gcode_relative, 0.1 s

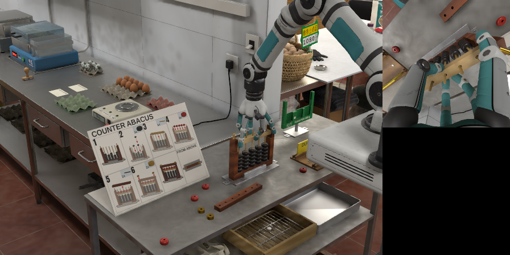R 627 -36 159, 0 0 -100, 100 4 0, 22, tips 0 -20 146, 89 -29 145, 12 14 145, -11 14 145, -90 -29 145. Base. Camera -635 1212 987, 73 -55 -41, -61 -79 0

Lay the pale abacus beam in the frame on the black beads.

G91 G1 X0.0 Y0.6 Z-6.9 A0.0 B0.0 C0.0 S19.9
M100 (thumb) 0.0 -7.0 3.0
M100 (middle) -0.9 4.3 1.1
M100 (ring) 0.9 4.2 0.1
